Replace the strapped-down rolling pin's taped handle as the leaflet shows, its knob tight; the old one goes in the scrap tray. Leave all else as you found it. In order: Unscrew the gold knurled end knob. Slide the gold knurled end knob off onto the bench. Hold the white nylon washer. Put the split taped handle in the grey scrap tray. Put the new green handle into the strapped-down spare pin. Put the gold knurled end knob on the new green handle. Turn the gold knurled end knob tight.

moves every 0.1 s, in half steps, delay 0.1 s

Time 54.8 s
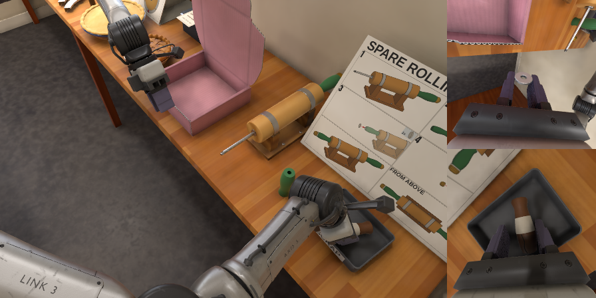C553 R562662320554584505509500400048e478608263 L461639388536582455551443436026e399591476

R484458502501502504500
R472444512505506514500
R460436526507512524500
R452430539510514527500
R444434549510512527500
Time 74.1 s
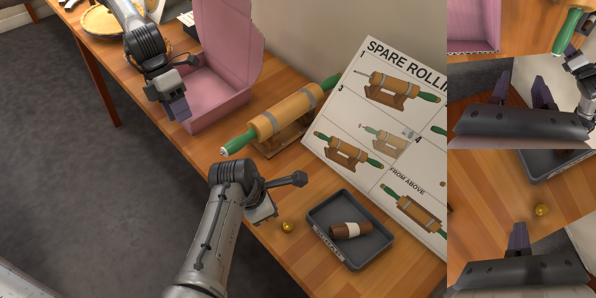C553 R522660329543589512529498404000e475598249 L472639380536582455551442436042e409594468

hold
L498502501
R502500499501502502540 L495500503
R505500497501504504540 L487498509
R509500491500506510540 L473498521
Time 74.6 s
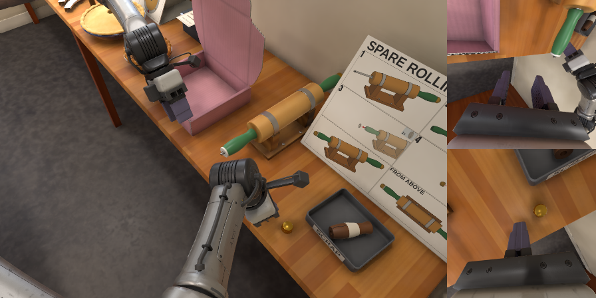C553 R522659329542590512528499404000e475598249 L471639380536582455551442436042e408593469

R515498487500510517540 L458498534
R521498481499514523540 L453498538
R524498478500518527538 L462500529
R525498477501518526500 L477500516
R524498478500518524500 L490500507
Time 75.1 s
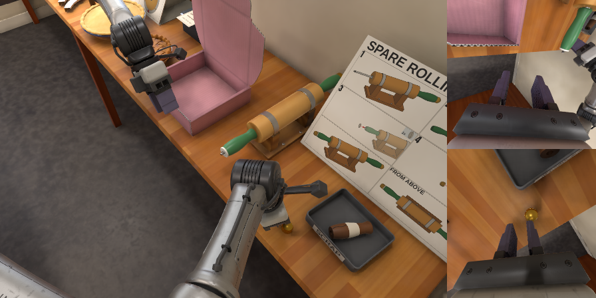C553 R527659325526596507516503401030e477596252 L461639388536582455551442436042e399593476

R520500483501514522500
R511500492500510517500
R507502495500506510500
hold
hold
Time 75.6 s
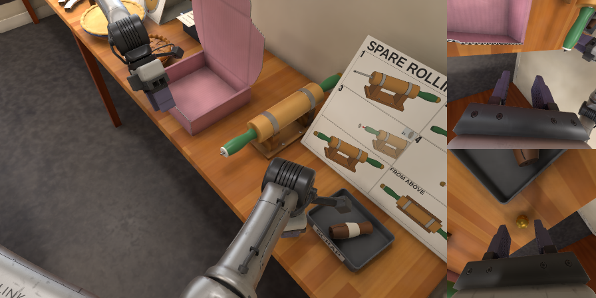C553 R531659322512599506506505400046e478596254 L461638388536582455551442436042e398593476

R499500498
hold
R500502500498500501500
R503506500496500505500
R503512500495500511500
R504520499494500516500
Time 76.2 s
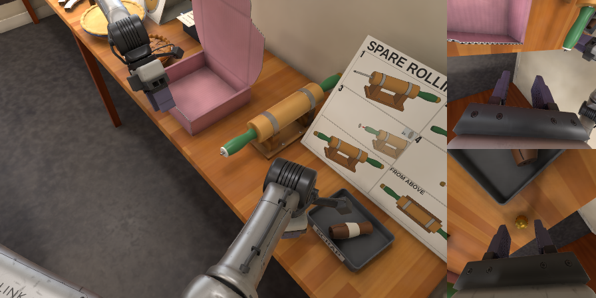C553 R531660322510599504506503400046e479597256 L461638388536582455551442436042e398593476

R504524499493500517500
R503526500495500511500
R501522502498500504500
R500516500
R502508499
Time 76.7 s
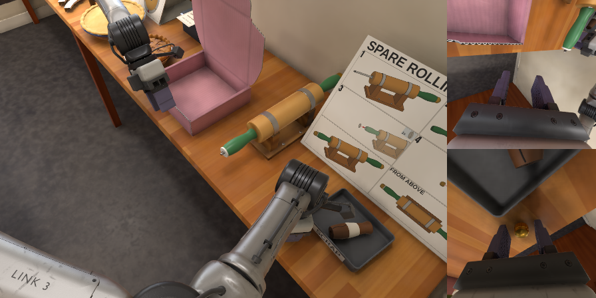C553 R531666322500600500506500400046e480599261 L461638388536582455551442436042e398593476

R502504499
hold
hold
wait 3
R499500498
hold
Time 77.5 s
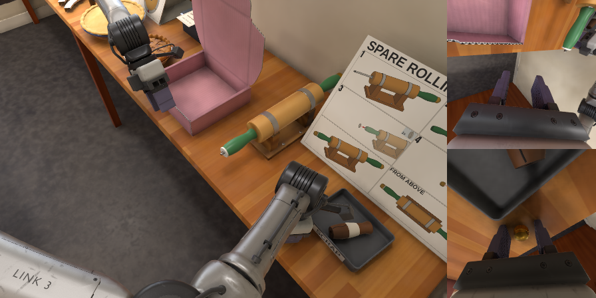C553 R532667322501600500506500400046e480600261 L461638388536582455551442436042e398593476

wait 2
R500500500500500500460
R500500500500500500460
R500500500500502500460
R500500500500502500461
hold
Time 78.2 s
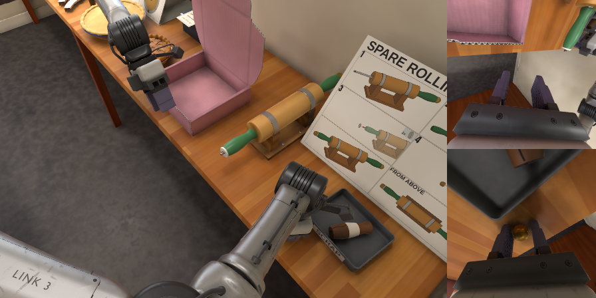C553 R531667322501600500505500400026e480600261 L461638388536582455551442436042e398593476

hold
hold
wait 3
R500494500
R500488500500498500500
R500484503501494492500
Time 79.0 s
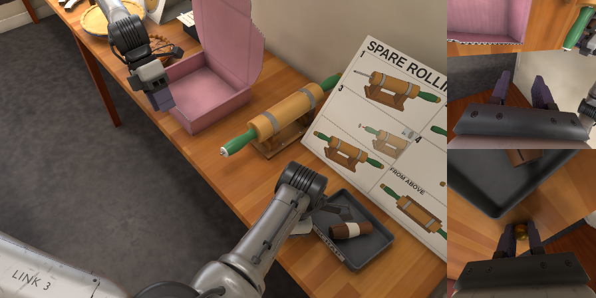C553 R531666322501600500506500400024e480599261 L461638388536582455551442436042e398593476

R500484503502490482500
R496486508505486472500
R489488512504484468500
R483490517505482465500
R478492521505482465500
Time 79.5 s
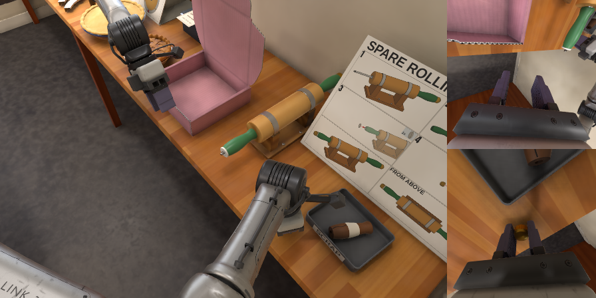C553 R530662324524597505518500402024e478598254 L461638388536582455551442436042e398593476

R473492524505482465500e488494472
R468494525506482467500
R465490527506482467500
R461492525505482465500
R459490529505482465500
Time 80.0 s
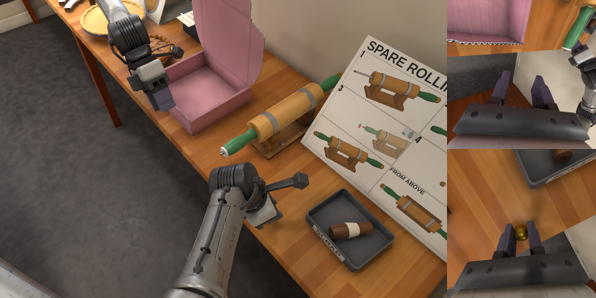C553 R521660330551584515533497406024e474599248 L461638388536582455551442436042e398593476

R456490528505482465500
R456486528505484465500
R455484529505484465500
R456482531505482465500
R453482533505482465500
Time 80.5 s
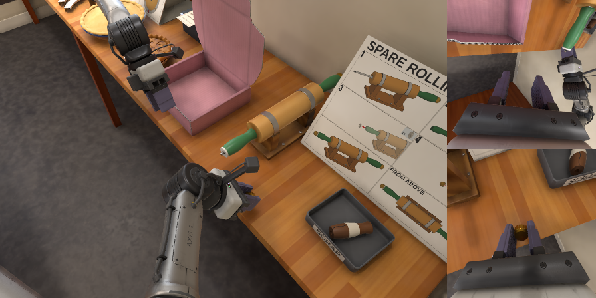C553 R509656338571564528545488412024e472604246 L461638388536582455551442436042e398593476

R454480532505482465500
R455478534505482465500
R457478536505482465500
R459478536506482464500
R465480534506482464500
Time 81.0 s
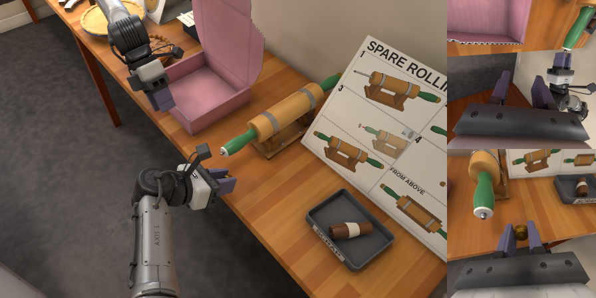C553 R498651346582538543554477419024e470611249 L461638388536582455551442436042e398593476

R469482532505482465500
R475482530505482465500
R481486528505482465500
R489488522506482467500
R495490518505484469500
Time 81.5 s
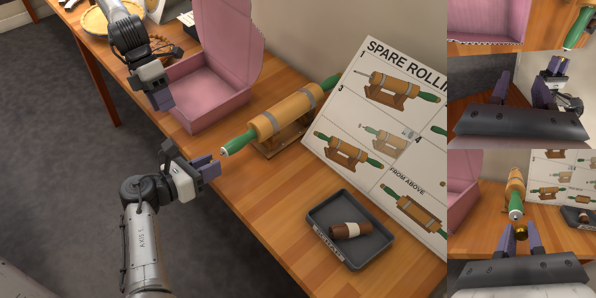C553 R492647354581509558557463426024e469617251 L461638388536582455551442436042e398593476

R501494512502490479500
R504498509494494485500
R506498505466498470500e515484511
R505498504434500448500e523472515
R506498501416500437500
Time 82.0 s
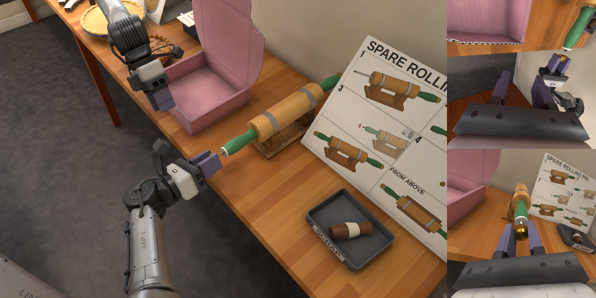C553 R492646356579500562546433441024e471615254 L461638388536582455551442436042e398593476

R504500502420500439500
R502500503448500461500
R501500502478500483500
hold
hold
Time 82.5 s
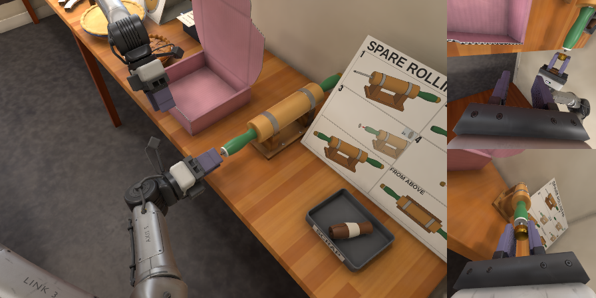C553 R493646356579500562521406473024e474611256 L461638388536582455551442436042e398593476

R501500502
R503500505
R507500507
R510500508
R510500508
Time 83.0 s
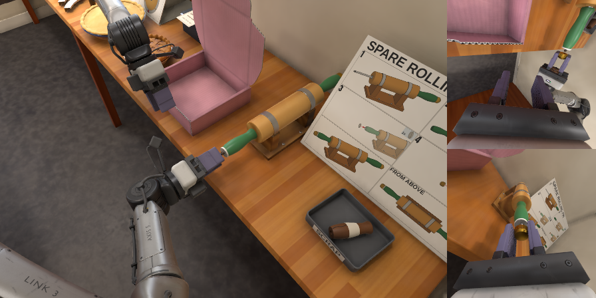C553 R494646358579500562521406473024e474611257 L461638388536582455551442436042e398593476

R509500509
R506500505
R505500504e506494505
hold
hold
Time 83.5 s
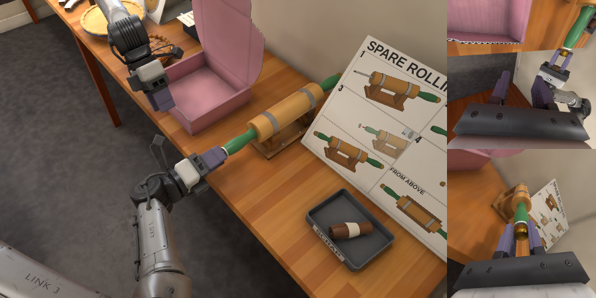C553 R495646359579500562521406473024e475611258 L461639388536582455551442436042e398593476

hold
hold
R505500504537500528500
R505500504574500556500
R505500504591500570500e477530482
R505500504592500572500
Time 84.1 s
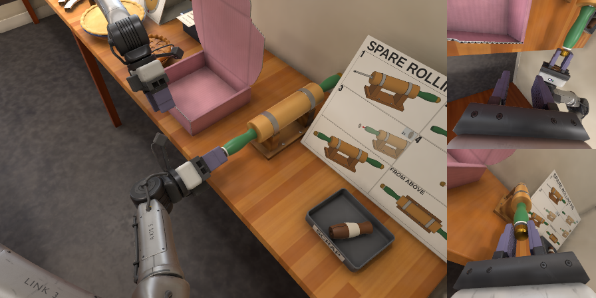C553 R495646359579500562543428446024e472615256 L461639388536582455551442436042e398593476

R505500504592500572500
R505500504592500572500e476530487
R505500504592500572500
R505500504592500572500
R505500504594500571500e476532490
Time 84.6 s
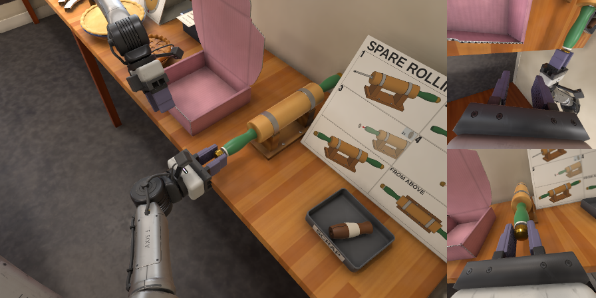C553 R495646359578500562560523424024e465623252 L461639388536582455551442436042e398593476

R505500504594500571500
R505500504592500572500
R503500505592500572500e472530495
R503500505592500572500
R503500505592500572500
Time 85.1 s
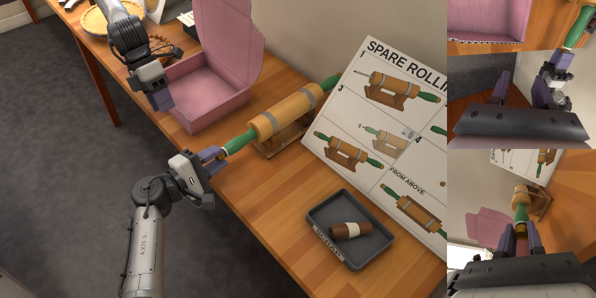C553 R495646359578500562519595477024e458631250 L461638388536582455551442436042e398593476

R503500505592500572500e467536499
R503500505592500572500
R503500505592500572500
R503500505592500572500e459536504
R505498504592500572500
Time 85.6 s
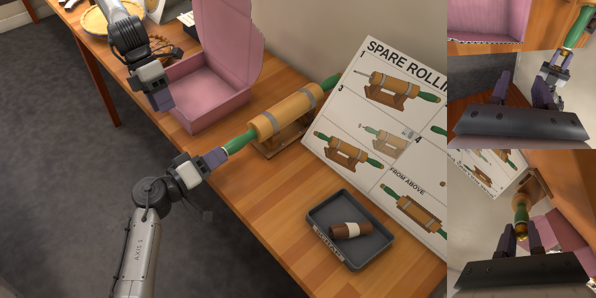C553 R495646359578500562459574552024e448641249 L461639388536582455551442436042e398593476

R505498504592500572500e455540509
R505498504592500572500
R505498504592500572500e445546516
R502498503592500572500
R502498503592500572500e435546526
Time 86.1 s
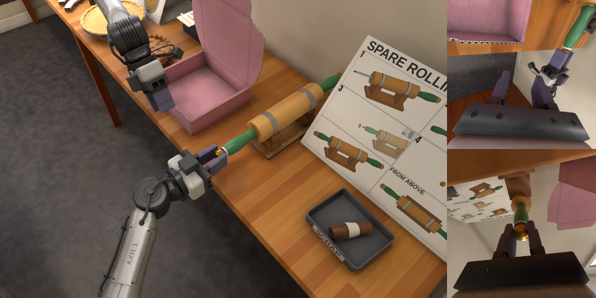C553 R495646359578500562439480577024e434652253 L461639388536582455551442436042e398593476

R501500502592500572500e434544532
R500500500591502570500
R500500500591502570500e431540541
R499500498591500570500
R496500498591500570500
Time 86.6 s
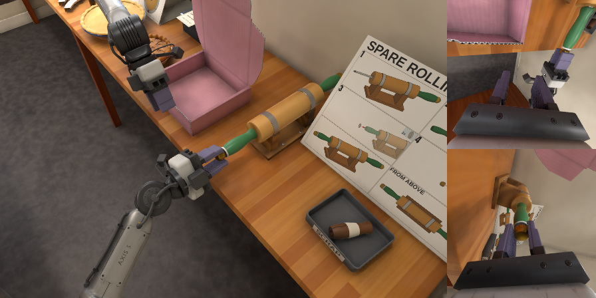C553 R495646359578500562480405525024e417663262 L461638388536582455551442436042e398593476

R496500498591502570500e437528549
R495500496591502570500
R495500496583500566500e440520554
R494500495554500542500
R494500495522500517500
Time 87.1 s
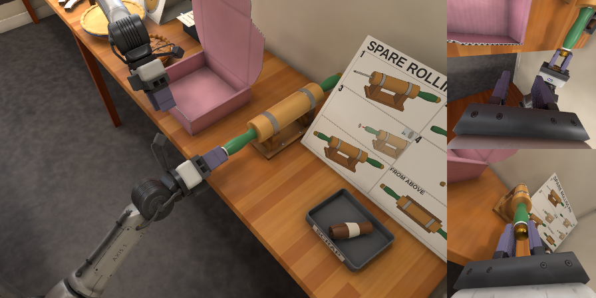C553 R495646359578500562538421452024e403669275 L461638389536582455551442436042e398593476

hold
hold
R498500497500500500500
hold
hold
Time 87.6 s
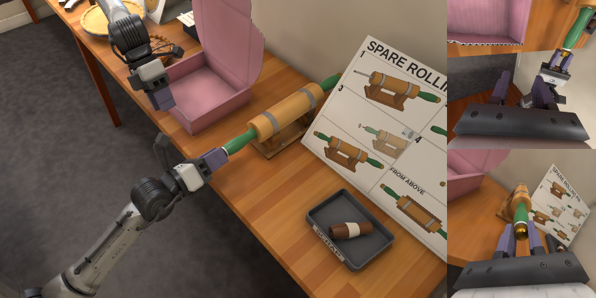C553 R495646359578500562541425448024e402669275 L461638388536582455551442436042e398593476

hold
R499500498500500500500
hold
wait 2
R500500500500500500500
hold
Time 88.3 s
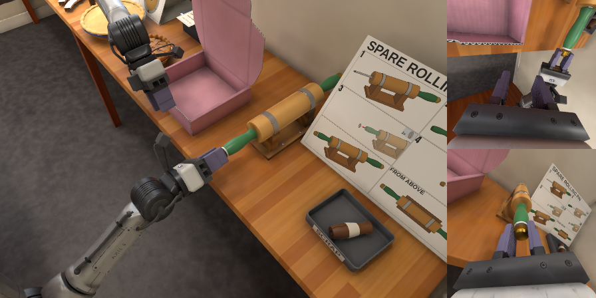C553 R495646359578500562542426447024e402669276 L461638388536582455551442436042e398593476

hold
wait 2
R498500497496500498510
R495500496494500495500
R494500495
R494500495496500498500
